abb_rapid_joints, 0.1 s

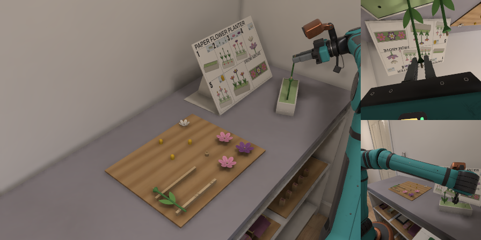R joints 46 15 89 65 84 -104, 724 -397 200, 64 63 -44, -70 71 0, 16. Camera -219 568 819, 73 -36 -58, -45 -89 -1
MoveAbsJ [45.9,15.5,89.4,64.5,83.6,-103.9], vmax, fine, tool0;
g_MoveTo 16.5;

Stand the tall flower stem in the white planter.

MoveAbsJ [45.9,15.7,90.0,64.6,83.3,-104.6], vmax, fine, tool0;
g_MoveTo 10.4;
